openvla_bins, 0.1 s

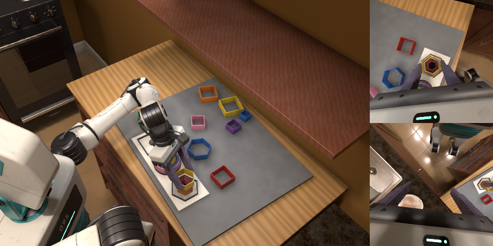R -90 330 692, 1 66 75, 21 -74 64, 128. L -1 171 1077, 33 74 58, -47 67 -58, 59. Base. Camera 1911, 0 -66 -75

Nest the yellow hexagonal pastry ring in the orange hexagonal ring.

128 128 128 128 128 128 255 128 130 130 128 128 128 112 128 128 128
